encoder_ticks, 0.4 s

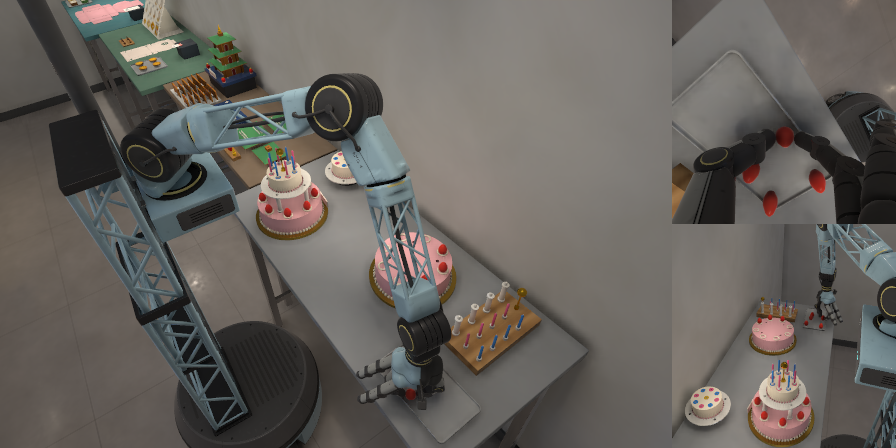R joints 47 67 -25 90 -137 -34 -60, 352 -634 35, -3 3 -100, -82 57 4, 24, tips 0 -23 176, 30 119 162, 0 24 178, -30 125 157. Torso joints 766. Camera 21 -992 1075, 32 65 -69, 86 -50 -8
2584,2816,1760,3075,484,1656,1360,24,0,-23,176,30,119,162,0,24,178,-30,125,157,766

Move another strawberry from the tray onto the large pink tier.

2584,2816,1760,3075,484,1656,1361,6,0,-20,175,30,123,159,0,20,178,-30,123,159,766
